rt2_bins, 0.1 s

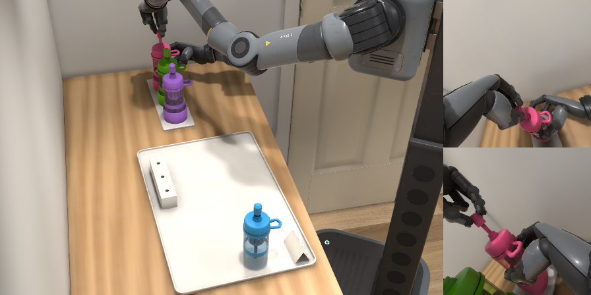R 720 -33 89, 51 82 -25, 85 -53 0, 50, tips 17 12 124, 26 78 125, 6 78 124, -14 43 57. L 722 -28 212, -7 -10 -99, -78 63 0, 10, tips 16 -32 123, 25 -58 124, 6 -58 124, -14 -43 56. Camera -85 1511 1183, 28 -72 -64, -93 -37 0

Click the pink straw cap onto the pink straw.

0 128 128 128 128 128 128 162 128 128 128 128 128 128 128 128 128 128 128 128 128 128 127 128 128 128 255 128 128 128 128 128 128 128 128 128 128 128 128
